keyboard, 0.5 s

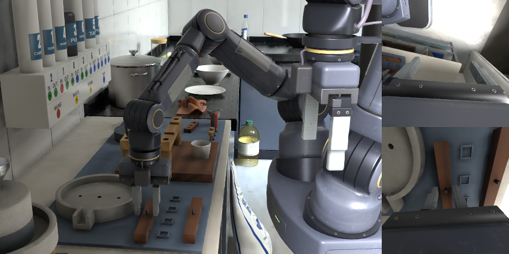R -104 518 1012, 0 100 0, 99 0 -10, 32. L 180 229 639, 0 100 0, 4 0 -100, 110. Base. Camera 565, 0 30 95, 100 0 0

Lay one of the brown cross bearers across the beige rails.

R> f19 w1
